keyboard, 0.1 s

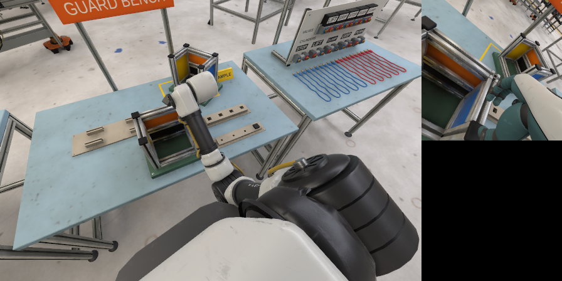R -79 499 483, 0 100 0, -41 0 91, 43, tips 15 18 124, 24 76 125, 6 76 125, -10 40 66, -21 39 60. Base. Head -35 55. Camera 766, 0 82 57, 100 0 0

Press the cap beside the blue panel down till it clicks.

> f5
